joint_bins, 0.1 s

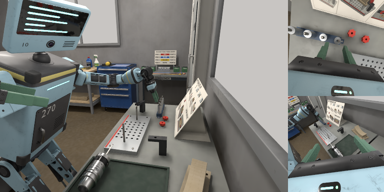R joints 35 63 47 127 -61 90 -6, 332 -352 390, 56 71 -43, 79 -62 1, 110. L joints 82 52 -46 86 -116 89 18, 606 395 122, 34 -4 -94, -10 -99 0, 45. Torso joints 450. Base. Camera 641 -687 508, -11 94 -32, 99 11 -2

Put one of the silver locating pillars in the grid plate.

128 128 128 128 128 128 128 255 128 126 127 126 126 126 128 105 128 128 128 128
